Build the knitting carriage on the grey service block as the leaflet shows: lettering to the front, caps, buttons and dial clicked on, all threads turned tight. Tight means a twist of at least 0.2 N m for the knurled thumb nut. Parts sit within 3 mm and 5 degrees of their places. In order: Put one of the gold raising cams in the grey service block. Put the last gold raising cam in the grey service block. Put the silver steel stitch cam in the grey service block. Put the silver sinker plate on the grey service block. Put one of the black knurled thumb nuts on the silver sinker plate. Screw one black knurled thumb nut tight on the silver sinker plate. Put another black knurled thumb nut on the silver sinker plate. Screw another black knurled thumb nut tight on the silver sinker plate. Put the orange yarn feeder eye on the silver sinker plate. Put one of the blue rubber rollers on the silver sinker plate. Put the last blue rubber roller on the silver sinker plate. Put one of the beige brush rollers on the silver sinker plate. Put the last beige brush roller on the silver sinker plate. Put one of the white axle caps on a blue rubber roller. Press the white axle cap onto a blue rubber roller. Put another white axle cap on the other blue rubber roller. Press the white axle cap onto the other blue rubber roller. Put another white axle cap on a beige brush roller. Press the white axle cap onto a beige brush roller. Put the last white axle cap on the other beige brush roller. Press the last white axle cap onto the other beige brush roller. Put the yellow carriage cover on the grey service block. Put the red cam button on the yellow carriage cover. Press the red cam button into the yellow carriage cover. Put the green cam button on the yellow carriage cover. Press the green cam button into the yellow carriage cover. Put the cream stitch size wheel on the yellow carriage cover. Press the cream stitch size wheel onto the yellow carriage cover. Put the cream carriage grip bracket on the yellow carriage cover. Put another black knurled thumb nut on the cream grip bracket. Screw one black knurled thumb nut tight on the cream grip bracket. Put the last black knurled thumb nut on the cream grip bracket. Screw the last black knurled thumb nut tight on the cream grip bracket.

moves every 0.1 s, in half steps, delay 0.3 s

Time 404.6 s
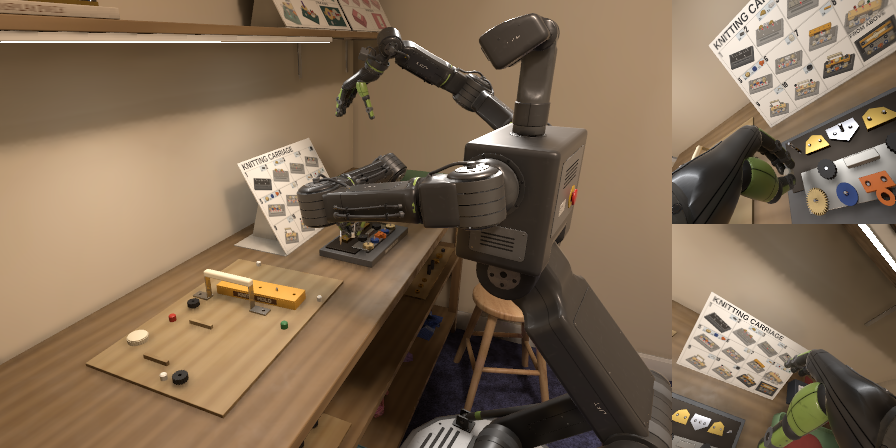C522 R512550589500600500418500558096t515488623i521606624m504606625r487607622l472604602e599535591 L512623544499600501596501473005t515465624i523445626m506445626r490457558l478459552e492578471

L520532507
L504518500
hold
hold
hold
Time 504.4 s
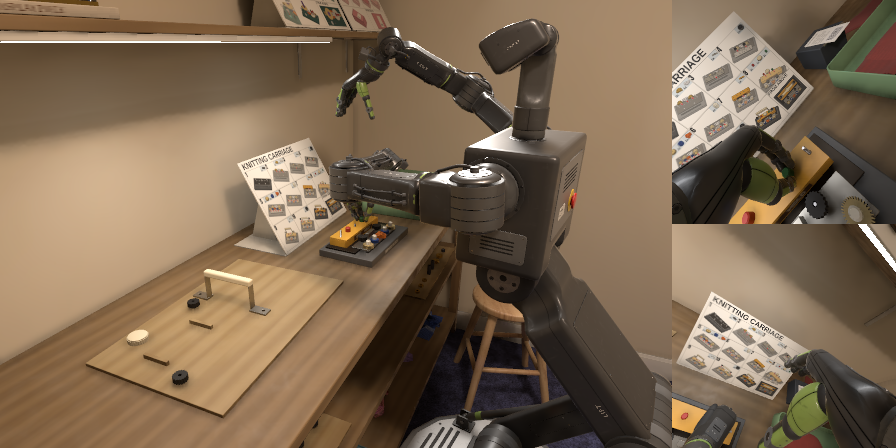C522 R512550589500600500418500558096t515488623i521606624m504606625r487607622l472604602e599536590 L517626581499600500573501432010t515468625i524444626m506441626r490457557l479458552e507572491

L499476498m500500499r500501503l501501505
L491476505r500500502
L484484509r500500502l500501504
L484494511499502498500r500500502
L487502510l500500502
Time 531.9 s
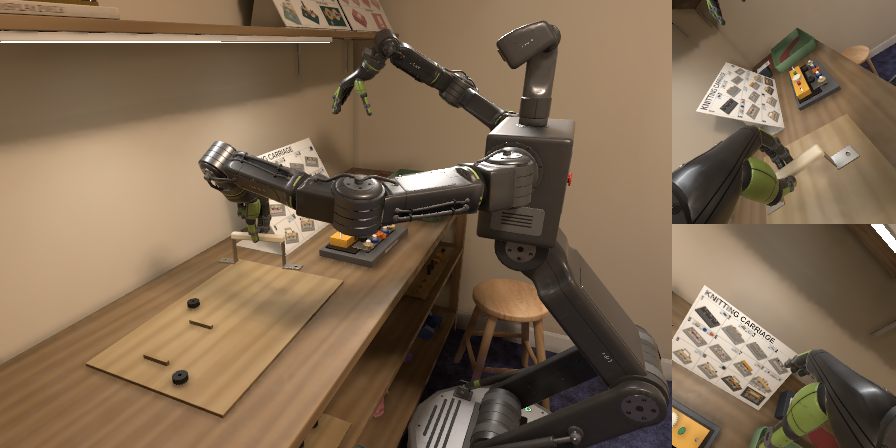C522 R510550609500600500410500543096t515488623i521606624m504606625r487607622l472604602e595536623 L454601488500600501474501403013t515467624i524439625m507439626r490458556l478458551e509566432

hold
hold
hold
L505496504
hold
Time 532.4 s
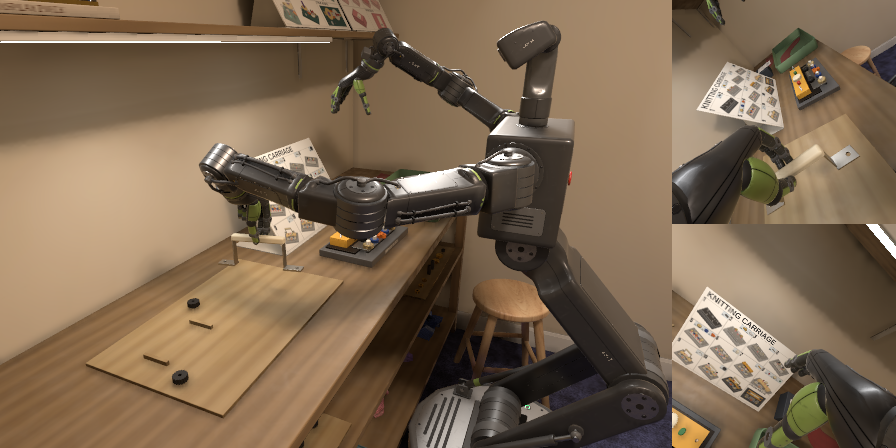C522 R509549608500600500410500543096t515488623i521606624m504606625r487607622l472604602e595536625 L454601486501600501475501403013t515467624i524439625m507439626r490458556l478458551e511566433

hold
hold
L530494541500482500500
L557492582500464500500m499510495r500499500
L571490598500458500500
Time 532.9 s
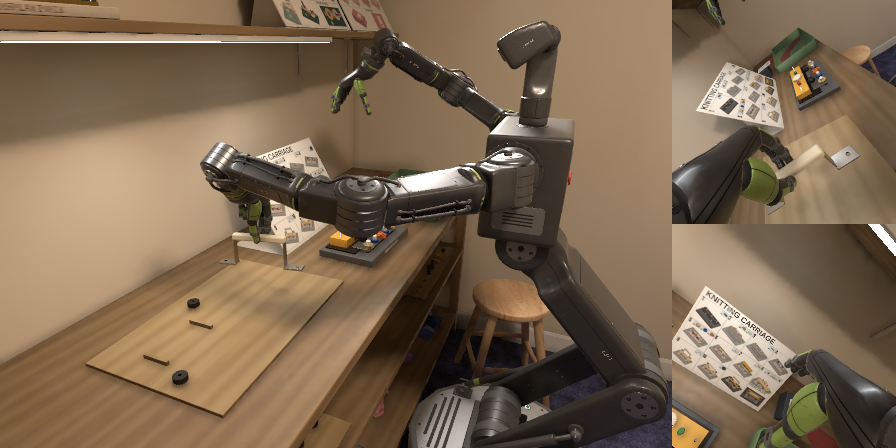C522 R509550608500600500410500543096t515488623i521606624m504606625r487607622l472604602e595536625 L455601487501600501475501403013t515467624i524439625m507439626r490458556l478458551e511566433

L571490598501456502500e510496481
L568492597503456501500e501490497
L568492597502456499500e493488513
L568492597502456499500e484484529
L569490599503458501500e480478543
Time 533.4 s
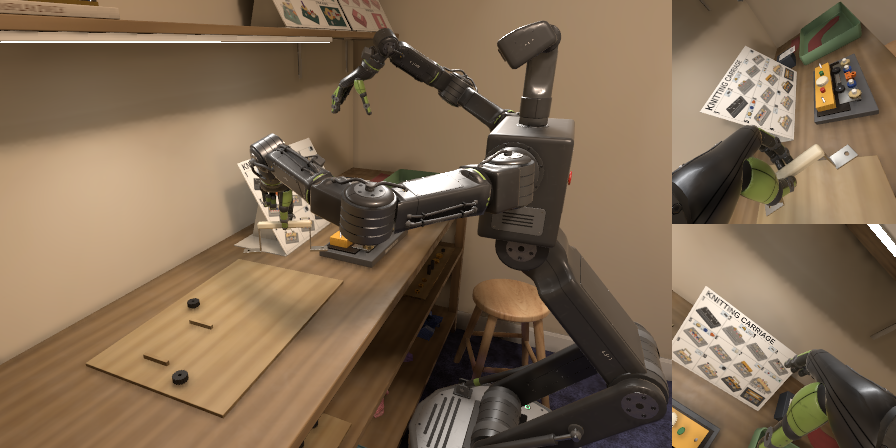C522 R509550608500600500410500543096t515488623i521606624m504606625r487607622l472604602e595536625 L469600508500600500508500400013t515467624i523439625m506440625r490457556l478458551e514567426

L568490597502458499500
L567492595500456500500
L567492595500456500500
L567492595500456500500
L566492594500456500500
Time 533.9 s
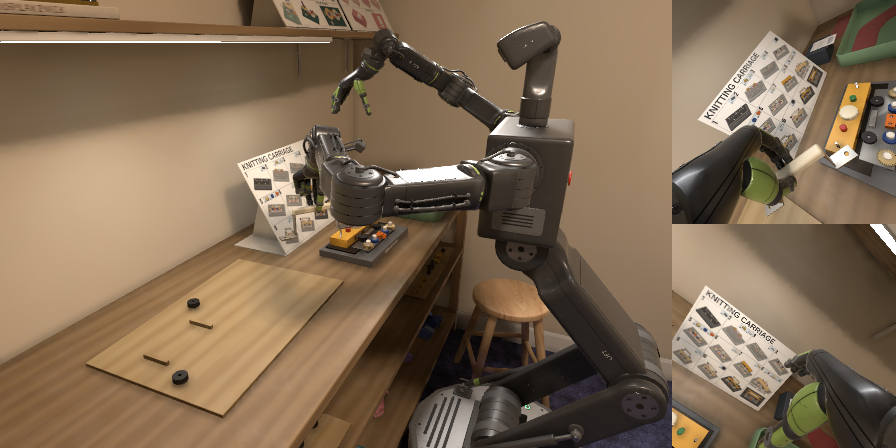C522 R509550609500600500410500543096t515488623i521606624m504606625r487607622l472604602e595536625 L487599534500600501547500412013t515467624i523439625m506440625r490457556l478458551e510562435

L567492595500456500500e496476633
L565492592500456500500e510474637
L562498587500458500500e520482631
L543518561502470499500e518502593
L522536527502486499500e508520543
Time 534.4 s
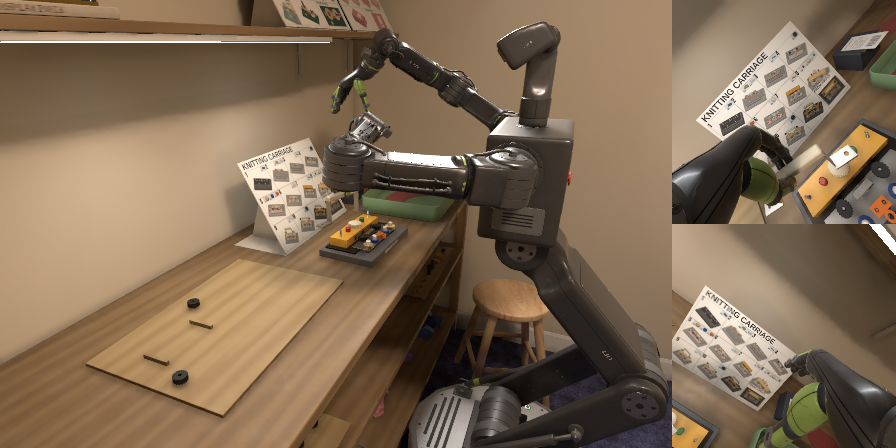C522 R509550609500600500410500543096t515488623i521606624m504606625r487607622l472604602e595536625 L504598560500600500578500438013t515467624i523439625m506440625r490457556l478458551e505557466

L506530503t500482494m500508496e501516511
L501510497500500500500
hold
hold
hold
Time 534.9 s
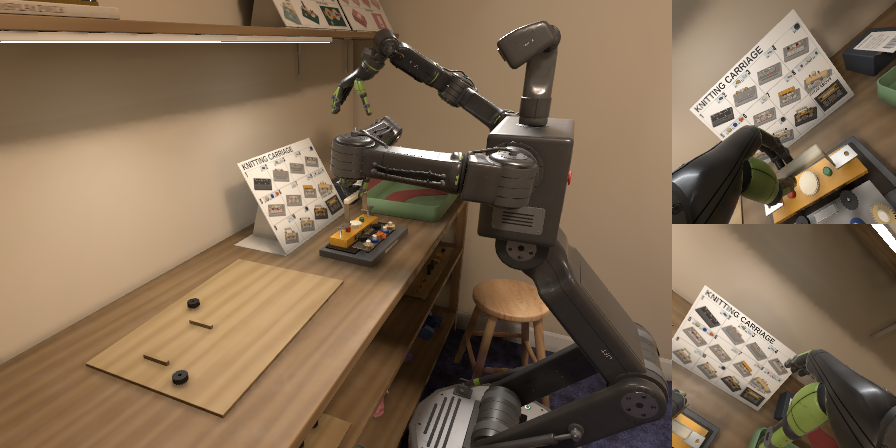C522 R509550609500600500410500543096t515488623i521606624m504606625r487607622l472604602e595536625 L512604571500600500588500453013t515467624i523439625m507439625r490457556l478458551e509557486

L501498497
L499500494
hold
hold
hold
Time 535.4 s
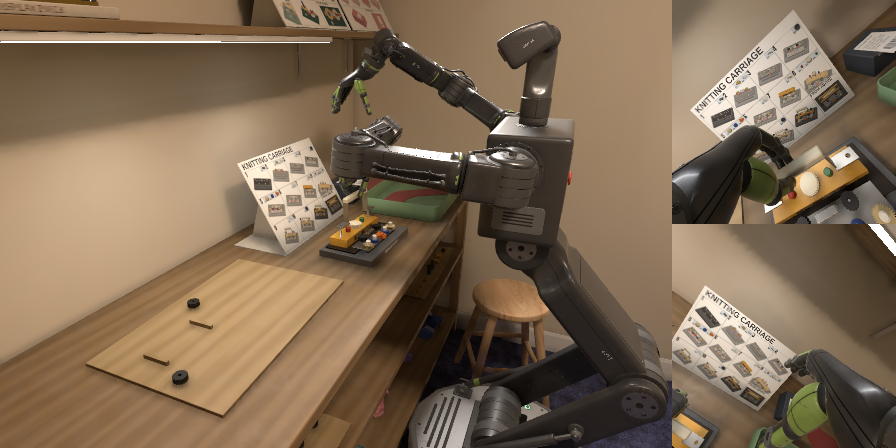C522 R510550609500600500410500543096t515488623i521606624m504606625r487607622l472604602e595536625 L512604572500600500588500453013t515467624i523439625m507439625r490457556l478458551e509557486

L500502496501498502500
L499506494501496502500
L500508496
L501506497
L501504497
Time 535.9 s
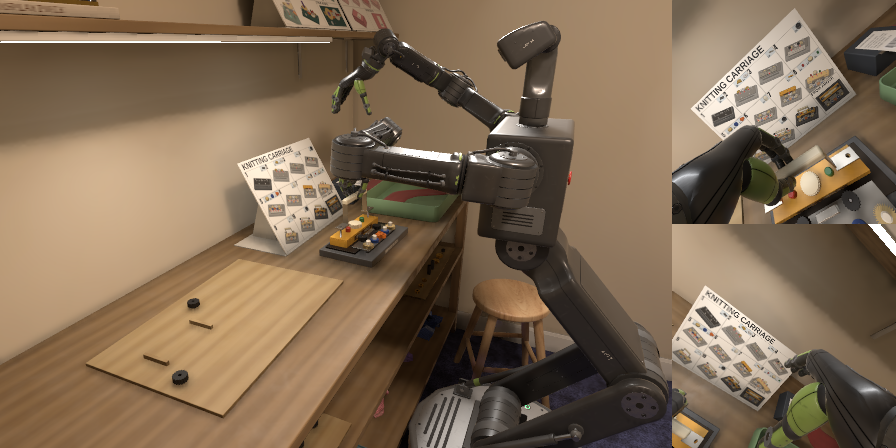C522 R510550609500600500410500543096t515488623i521606624m504606625r487607622l472604602e595536625 L512605571499600501589501454013t515467624i523439625m507439625r490457556l478458551e509557486

hold
Lt502482494m499510496
hold
hold
hold
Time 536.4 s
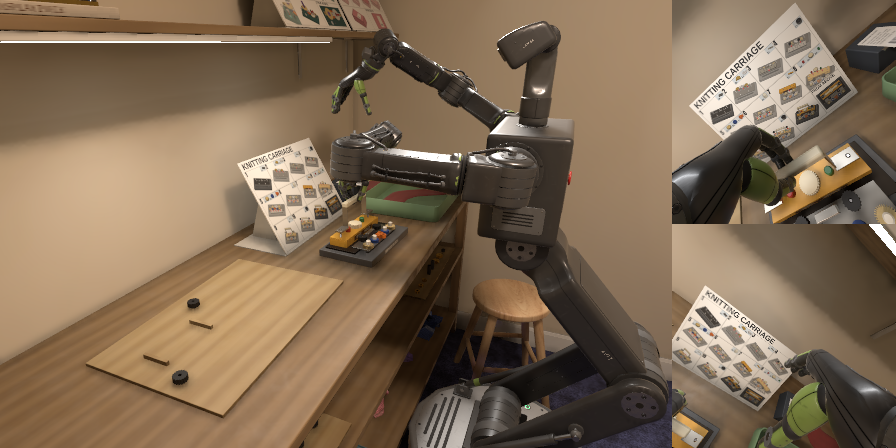C522 R510550609500600500410500543096t515488623i521606624m504606625r487607622l472604602e595536625 L511606571499600500589501455013t515467624i523439625m507439625r490457556l478458551e508559486

hold
L501494497
hold
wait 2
L502502499
L502508499
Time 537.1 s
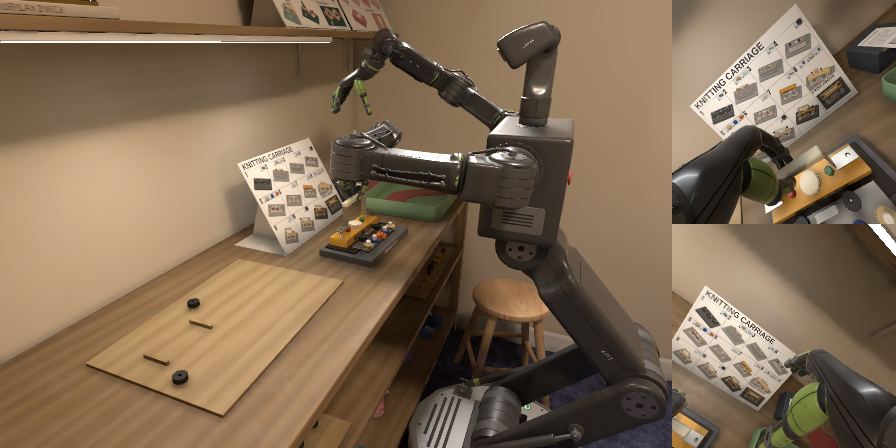C522 R510550609500600500410500543096t515488623i521606624m504606625r487607622l472604602e595536625 L511606571499600501589501455013t515467624i523439625m507439625r490457556l478458551e508558486

L503510496
L503508496
L501504497
hold
L501498497
hold
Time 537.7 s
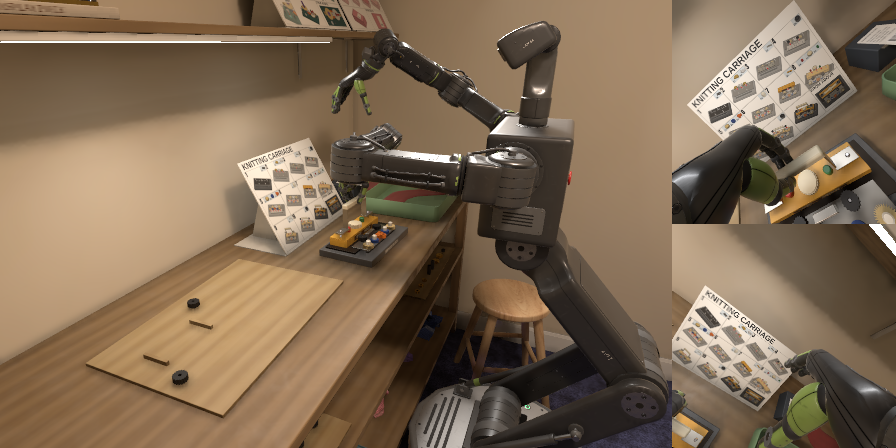C522 R510550609500600500410500543096t515488623i521606624m504606625r487607622l472604602e595536625 L511608571499600501589501455013t515467624i523439625m507439625r490457556l478458551e508560486

hold
L501502497
L501504497
L501506497
L501506497
hold
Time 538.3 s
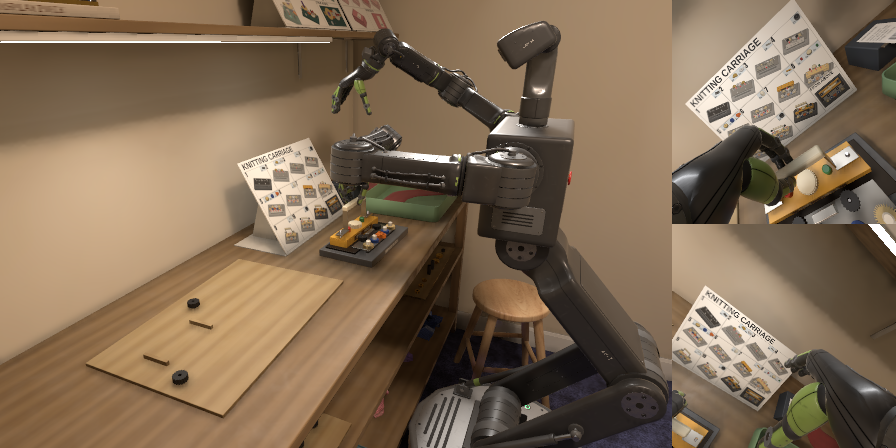C522 R510550609500600500410500543096t515488623i521606624m504606625r487607622l472604602e595536625 L511610571499600500589501455013t515467624i523439625m507439625r490457556l478458551e508560486

hold
hold
L503498498t501491497i500505498m499505498
Lt501500500i500501500m500501500
Lt500502500i500498500m500498500
Lt500503500i499495500m500495500
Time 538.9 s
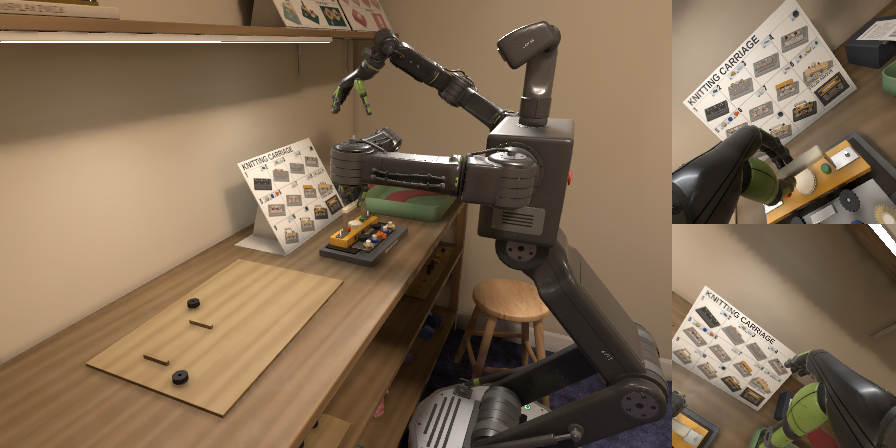C522 R510550609500600500410500543096t515488623i521606624m504606625r487607622l472604602e595536625 L511611571499600501589501455013t515467624i524439625m507439625r490457556l478458551e508561486

Lt500509500i500489500m500489500r500501502l500501501
Lt500511500i500489500m500489500r500500504l501503503
Lt500508500i500493500m500493500r500501504l501502505
Lr500502506
Lr500502505l500500502
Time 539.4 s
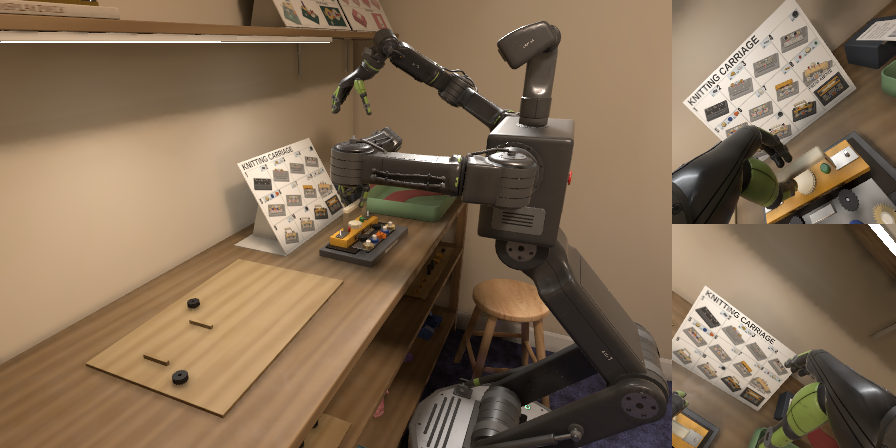C522 R510550609500600500410500543096t515488623i521606624m504606625r487607622l472604602e595536625 L512611571499600501589501455027t515474625i523432625m506432625r490458557l478459551e508561486

Lr500501504l500500503
Lt500499500
Lt500499500r500500502l500500503
hold
hold
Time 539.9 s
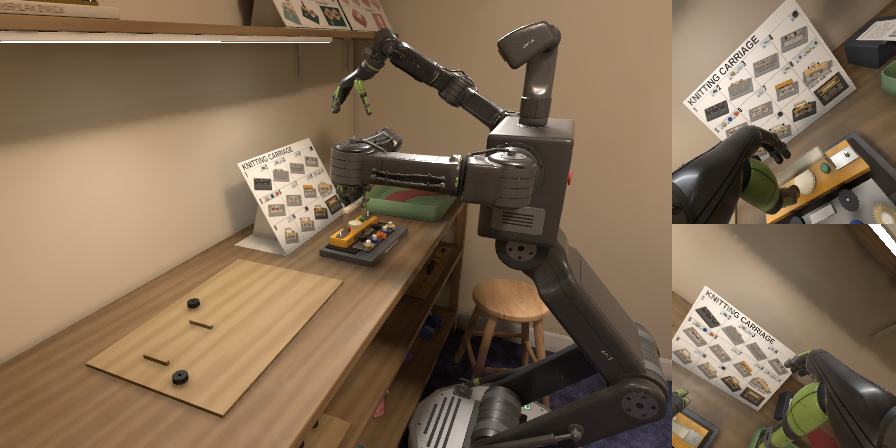C522 R510550609500600500410500543096t515488623i521606624m504606625r487607622l472604602e595536625 L512611571499600501589501455038t515480625i523427625m506427625r490460564l479461557e508561486

L497482495
L493456492501498502500
L475452472503492501500
L446474441504486500500e486488439
L424496417506482499500e484500413
L415502410506480499500e488508408
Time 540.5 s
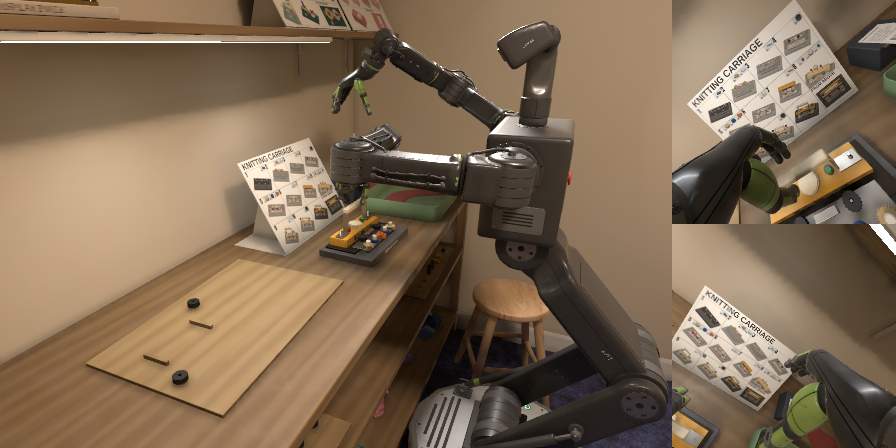C522 R509550609500600500410500543096t515488623i521606624m504606625r487607622l472604602e595536625 L511607570499600501589502455037t515479625i523427625m506427625r490460566l478461559e508559485

L415506410504478500500e493512410
L419504412504478500500e500508418
L419504412504478500500
L417504413506480499500
L417504413506480499500
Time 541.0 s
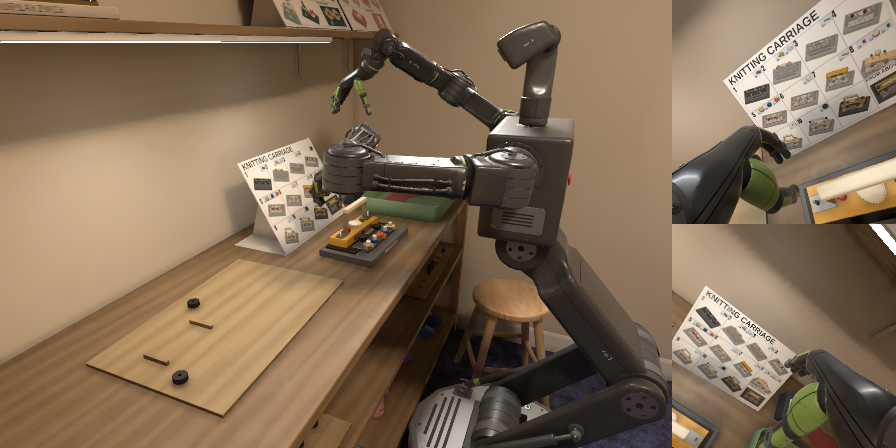C522 R509550609500600500410500543096t515488623i521606624m504606625r487607622l472604602e595536625 L491605551499600506596503471037t515479625i523427625m506427625r490460566l478461559e505559464

L416504412504478500500
L418502415504478500500e514504447
L418504415504480500500e515500453
Re498500501 L418504415505480502500e513504458
L419504412505478502500
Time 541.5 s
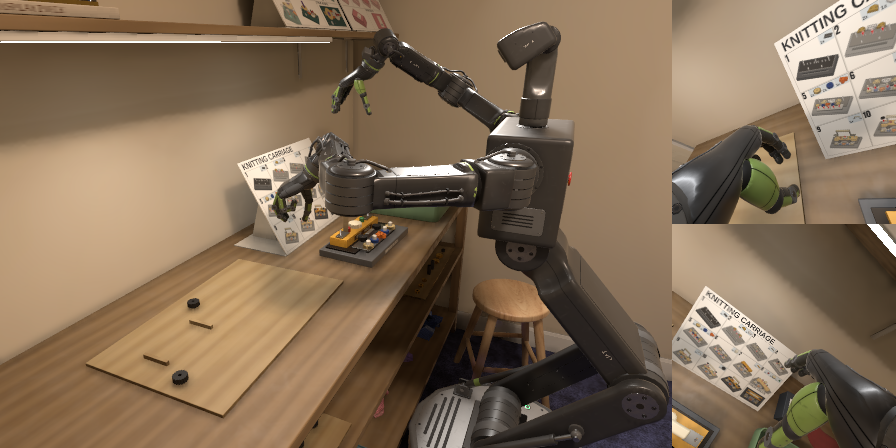C522 R509550609500600500410500543096t515488623i521606624m504606625r487607622l472604602e595536625 L468606527499599511600503491037t515479625i523427625m506427625r490460566l478461559e507563444

L417500413505478502500
L420508414504478500500
L418502415504478500500
L421502416504480500500e499502498
L421504416505480502500e497500506
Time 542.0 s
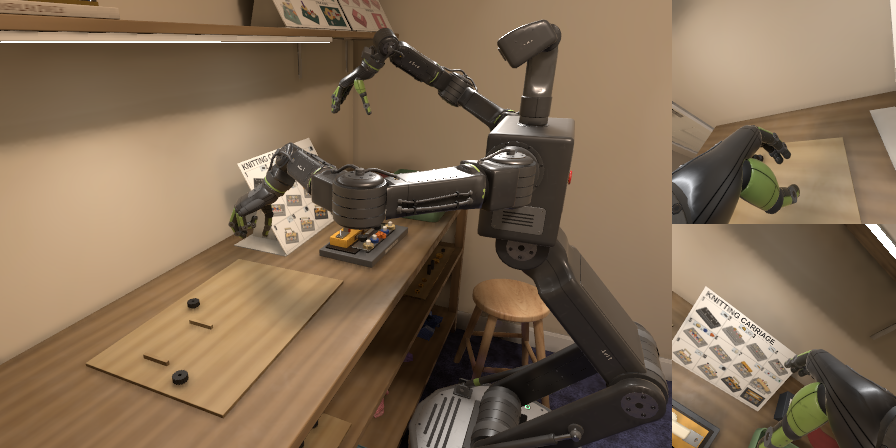C522 R509550608500600500410500543096t515488623i521606624m504606625r487607622l472604602e595536626 L445608504497599515599502510037t515479625i523427625m506427625r490460566l478461559e511564433

L422508418504480503500e494502515
L437522432503482501500
L460542458503488501500
L481556478501494502500
L493560492
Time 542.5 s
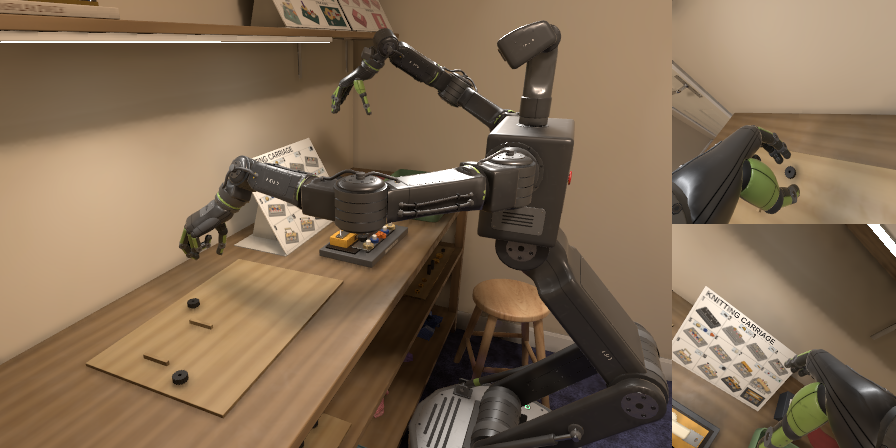C522 R509550608500600500410500543096t515488623i521606624m504606625r487607622l472604602e595536626 L422610481494598519596500529037t515479625i523427625m506427625r490460566l478461559e511565433

L502558499
L505558502
L504544503
L504520503
L504500503
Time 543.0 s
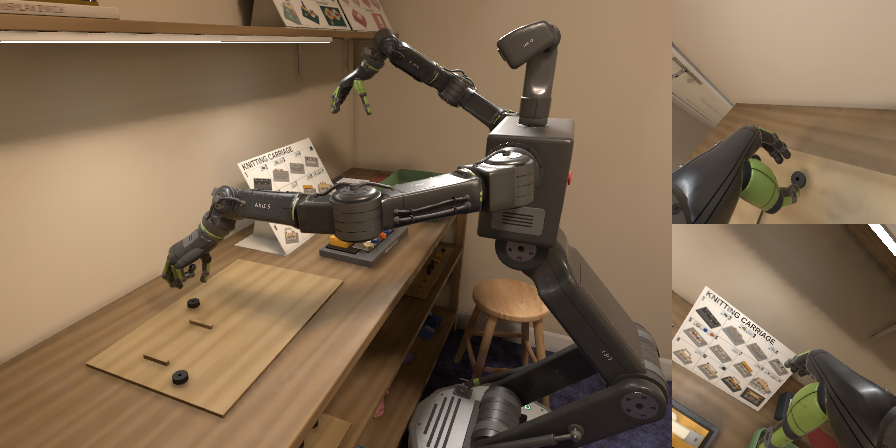C522 R509550608500600500410500543096t515488623i521606624m504606625r487607622l472604602e595536625 L415625475493598520594499535037t515479625i523427625m506427625r490460566l478461559e510572436

hold
hold
hold
hold
L504496503
L505496504
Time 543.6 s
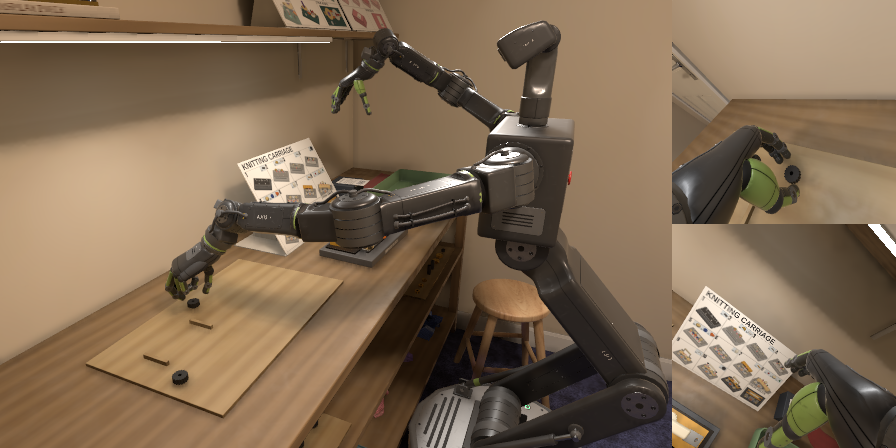C522 R509550608500600500410500543096t515488623i521606624m504606625r487607622l472604602e595536625 L416631475493598520594500535037t515479625i523427625m506427625r490460566l478461559e510574437

hold
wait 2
L497506499500498500500
L494516497502496499500
L497522499
L500522500
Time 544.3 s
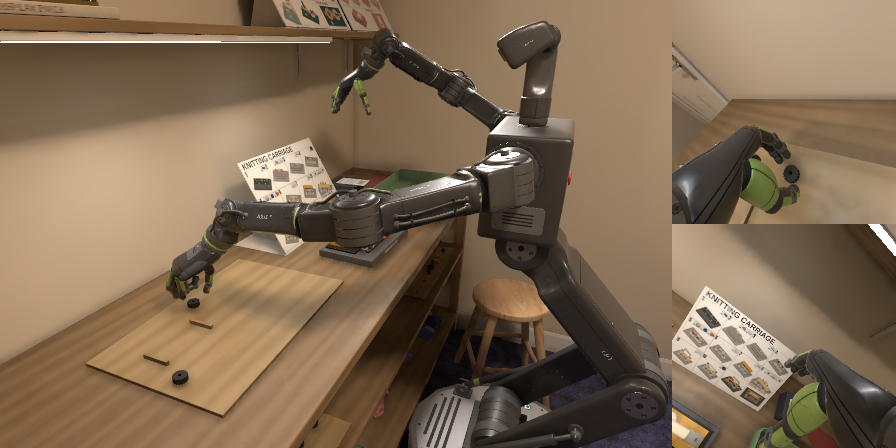C522 R509550608500600500410500543096t515488623i521606624m504606625r487607622l472604602e595536625 L416631475493598520594500535037t515479625i523427625m506427625r490460566l478461559e510574437

L503516501
L504510500
L503504501
hold
hold
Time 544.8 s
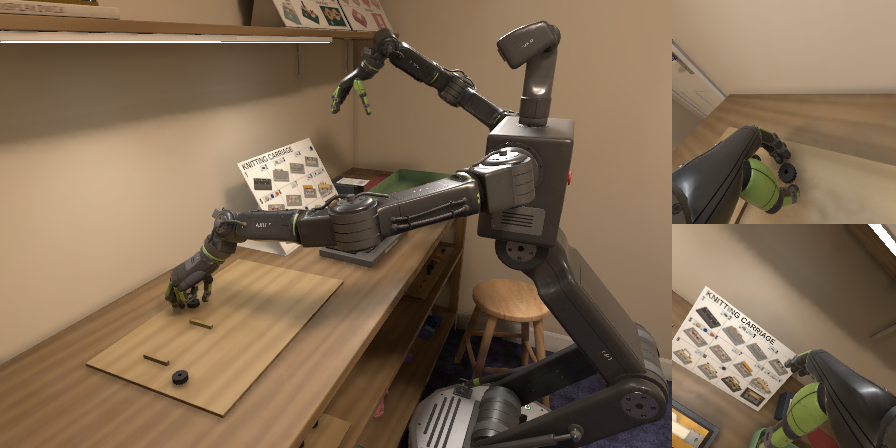C522 R509550608500600500410500543096t515488623i521606624m504606625r487607622l472604602e595536625 L415637475493598521593499536037t515479625i523427625m506427625r490460566l478461559e509577439

hold
L504498500
L504500500
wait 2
L502498499
L502496499
L502496499
L502496499m500500501
hold
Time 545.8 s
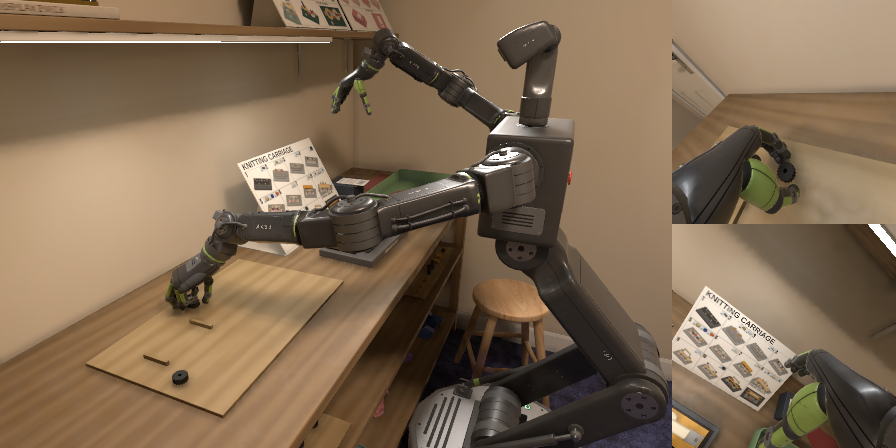C522 R509550609500600500410500543096t515488623i521606624m504606625r487607622l472604602e595536625 L415638475493598521593499536037t515479625i523427625m506427625r490460566l478461559e509578440

hold
Lt500494500i500505500m500505500
Lm500506500
Lt500494500i500505500
Lt500495500i500505500m500506500
Lt500495500i500505500m500506500
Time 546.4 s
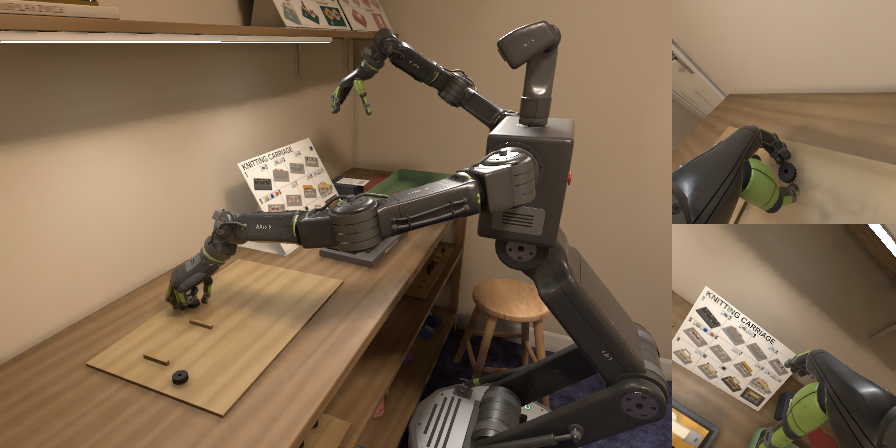C522 R509550608500600500410500543096t515488623i521606624m504606625r487607622l472604602e595536625 L414637475493598521593499537032t515476625i523430625m506430626r490460566l478461559e509578440

Lt500498500i500505500m500503500
Lt500500499i500505500m500500499
Lt500495499i500501500m500503499
Lt501489497i500502499m500506498r500500499l501500499
Lt501484496i499504498m499508498r500500497l501500497
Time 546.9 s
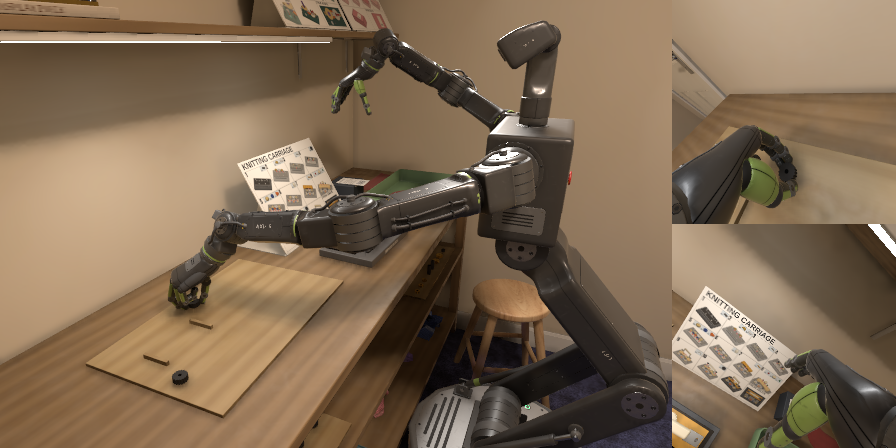C522 R509550608500600500410500543096t515488623i521606624m504606625r487607622l472604602e595536625 L414637475493598521593499536022t515473625i524437626m507435626r490460566l478461559e509578440

Li499506498
Lm499508497r500500497
Lr500500497l500500498
Lt501486496l500499498
Lt501485496i499507498m500508497r500500497l500499498
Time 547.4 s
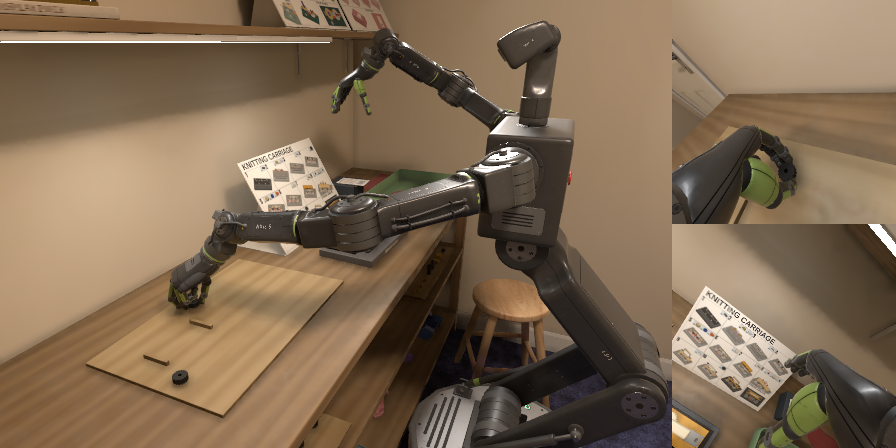C522 R509550608500600500410500543096t515488623i521606624m504606625r487607622l472604602e595536625 L414637475493598521593499536019t515471624i524437625m506436626r490460563l479461556e509578440

L510484506r500500497l500499498
L524462519l500499498e502478483
L546452541501498502500r500499497l500499498e504472475
L572462563e505482476
L590472580500498500500e505486484
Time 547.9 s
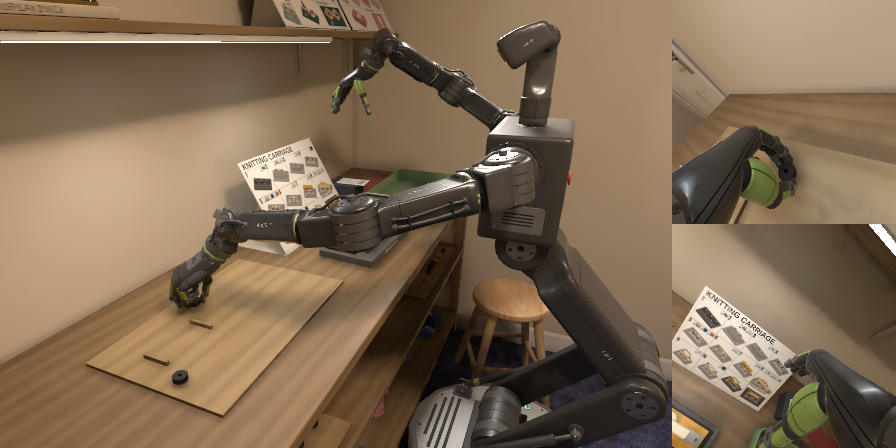C522 R509550608500600500410500543096t515488623i521606624m504606625r487607622l472604602e595536625 L416636476493598521593499537019t515471624i524437625m506436626r491460559l479459553e509577439

L594476583r499499499l500499499
L594476583499496498500
L594476583
L595478584502498499500r500498499e488492527
Re500498500 L594478583502498499500
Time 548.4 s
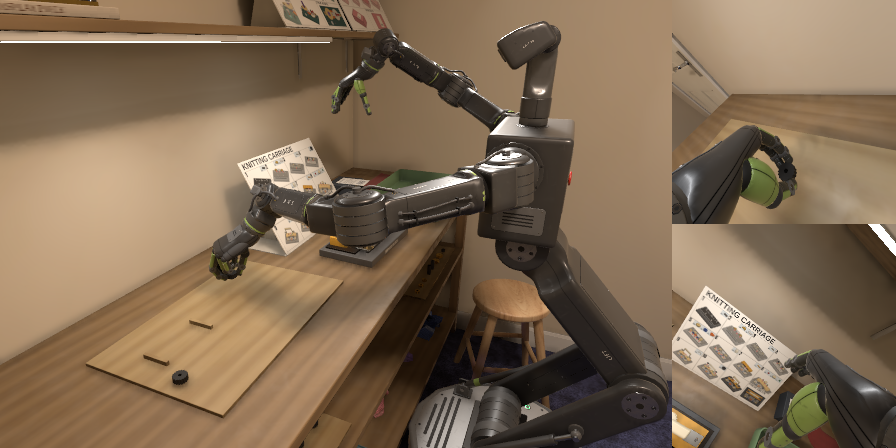C522 R509550609500600500410500543096t515488623i521606624m504606625r487607622l472604602e595536625 L436627494491598520592500539019t515471624i524437625m506436626r490459557l478458551e511572433

L595476584499498498500
L593474585500498500500
L595480584499498498500
L594476583499496498500
L594476583
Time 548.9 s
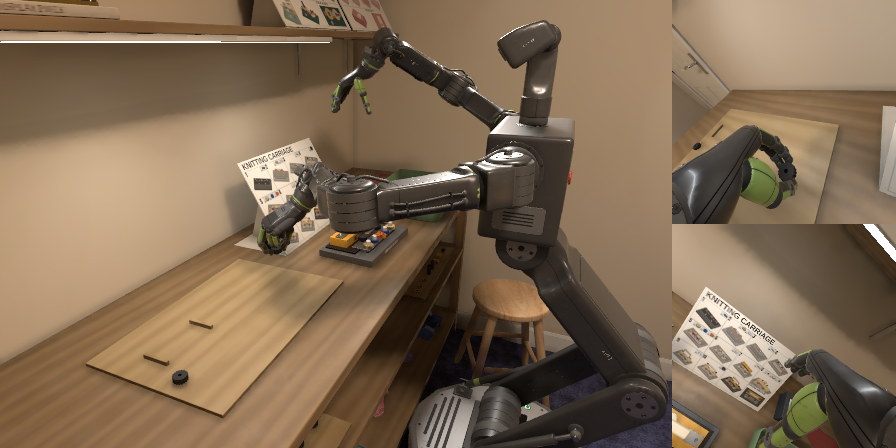C522 R509549608500600500410500543096t515488623i521606624m504606625r487607622l472604602e595535625 L462621516490598520591501541019t515471624i524437625m506436626r490457556l478458551e508569440

L594476583502498499500
L593478581502498499500e498480599
Re497504499 L593478581500498500500e504442605
L578492566500498500500e511434594
L549522539e511472560
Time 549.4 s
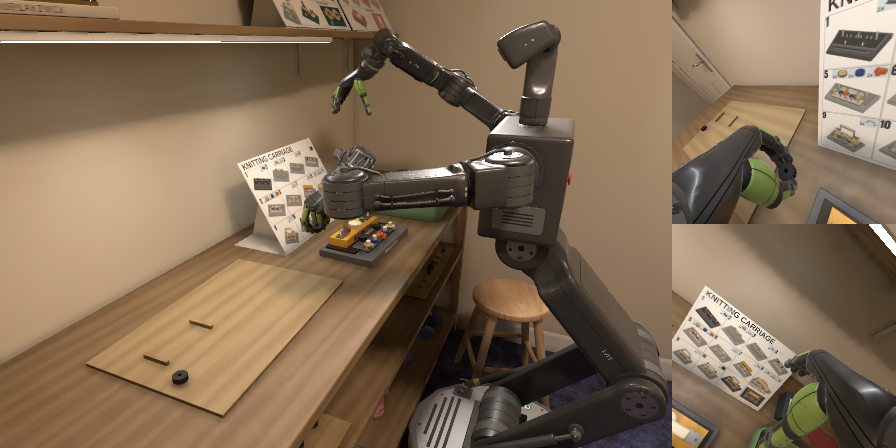C522 R509550609500600500410500543096t515488623i521606624m504606625r487607622l472604602e595536625 L487616538490597520590500544019t515471624i524437625m506436626r490457556l478458551e505570461

L522532515
L508518502
L501502497500500500500
hold
hold
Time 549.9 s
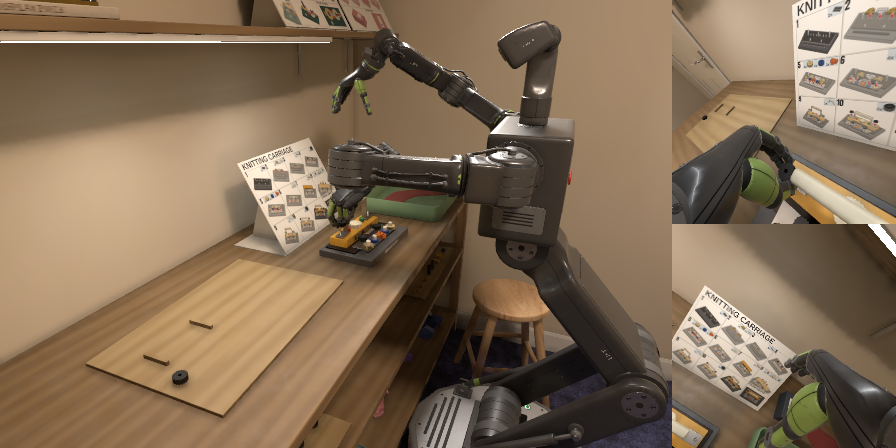C522 R510550609500600500410500543096t515488623i521606624m504606625r487607622l472604602e595536625 L501618551489598520589501545019t515471624i524437625m506436626r490457556l478458551e507561481

hold
hold
L500500496
hold
hold
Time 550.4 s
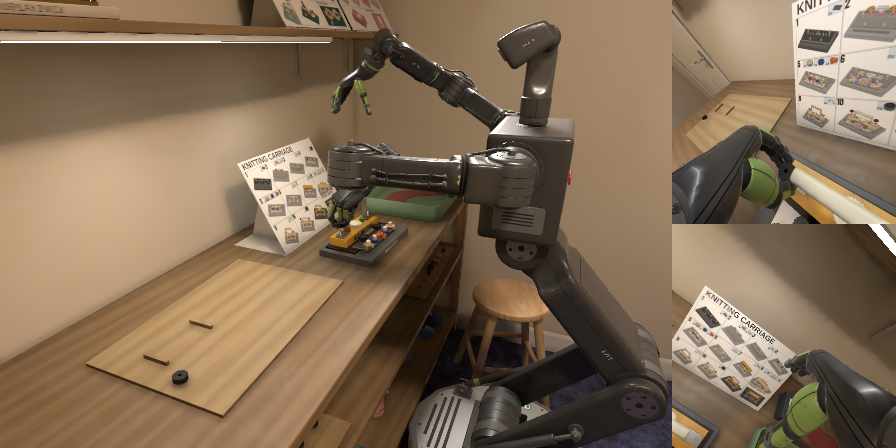C522 R510550609500600500410500543096t515488623i521606624m504606625r487607622l472604602e595536625 L501618550489598519589501545019t515471624i524437625m506436626r490457556l478458551e507562481

hold
L500502496
L497508495
L498510497
L501510497
L502506499
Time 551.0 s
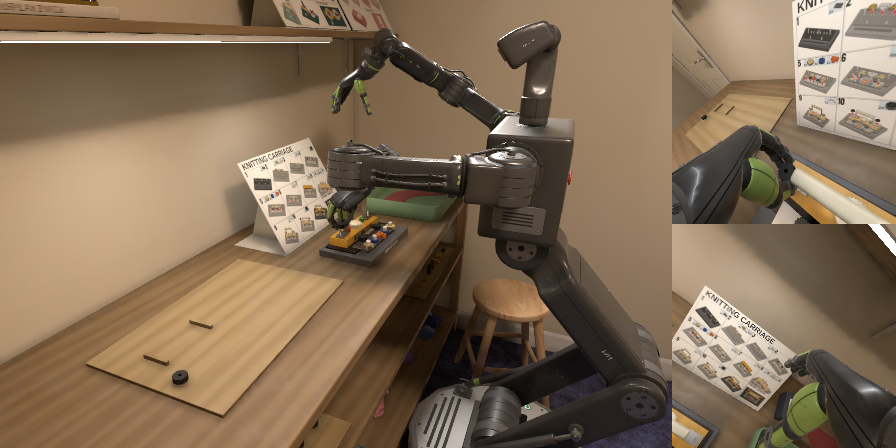C522 R510550609500600500410500543096t515488623i521606624m504606625r487607622l472604602e595536625 L501619550489598519589501545019t515471624i524437625m506436626r490457556l478458551e507562480

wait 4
L501498497
hold
L501500497
L501504497i499508497
L501508497
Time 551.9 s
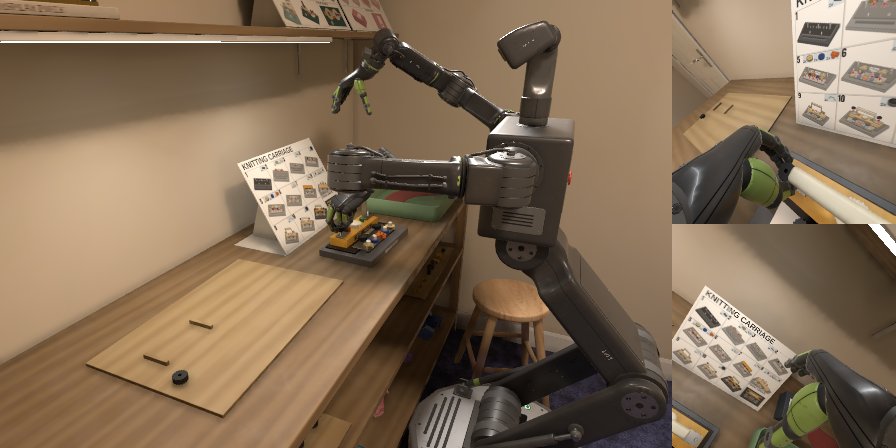C522 R509550609500600500410500543096t515488623i521606624m504606625r487607622l472604602e595536625 L501621550489598519589501545019t515471624i524437625m506436626r490457556l478458551e507563480

L501510497
L502508499
hold
hold
L500498496499542498500
